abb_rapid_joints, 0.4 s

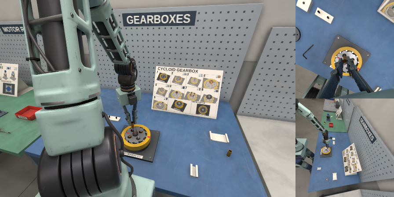R joints -32 22 -20 128 15 32 -47, 388 86 128, 0 0 -100, 73 -69 0, 14. Torso joints 442. Base. Camera -72 -148 584, 80 25 -54, 28 -96 -3
MoveAbsJ [-31.5,22.1,-20.5,128.3,14.9,31.8,-46.9], vmax, fine, tool0;
g_MoveTo 13.6;
Set_torso [441.6];
Set_base [0.0,0.0,0.0];

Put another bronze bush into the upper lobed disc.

MoveAbsJ [-31.1,22.8,-20.0,128.4,15.4,31.1,-47.3], vmax, fine, tool0;
g_MoveTo 7.0;
Set_base [0.0,0.3,0.0];
